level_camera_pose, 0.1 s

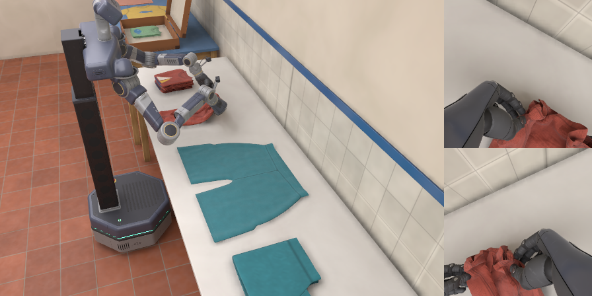R -12 1129 1830, -26 59 77, 87 49 -8, 0, tips 17 42 122, 21 58 125, 4 57 124, -12 54 122, -27 55 110. L -45 1143 1959, 26 60 -75, -51 -58 -64, 0, tips 16 -43 123, 21 -57 126, 4 -57 124, -13 -52 122, -28 -54 109. Base. Camera 1226, 1 62 79, 100 -1 0
R497782708474559577587549492000t500500500i500500500m500500500r500500500l500500500 L489786740526560425449442436000t500500500i500500500m500500500r500500500l500500500 B500500500

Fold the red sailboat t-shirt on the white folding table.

R496781707474558577590543498000t500509497i499492497m500497499 L487783739527559424439449439000t501489496i499509497m500503499
